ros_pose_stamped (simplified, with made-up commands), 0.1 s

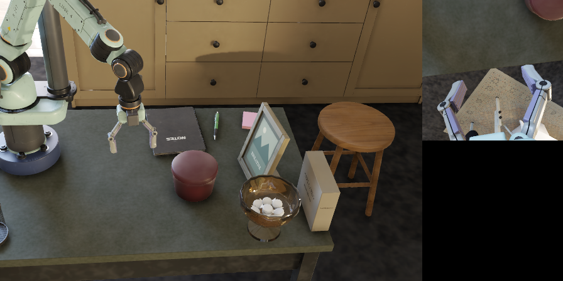R 249 296 234, 2 2 -100, -14 99 2, 73. Camera 1092 327 946, -76 12 -63, 11 99 6
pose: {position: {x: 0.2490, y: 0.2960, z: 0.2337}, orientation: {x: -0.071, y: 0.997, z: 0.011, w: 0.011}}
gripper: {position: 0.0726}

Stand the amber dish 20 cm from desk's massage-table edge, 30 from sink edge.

pose: {position: {x: 0.2494, y: 0.3470, z: 0.2247}, orientation: {x: 0.025, y: 0.998, z: 0.057, w: -0.019}}
gripper: {position: 0.0647}
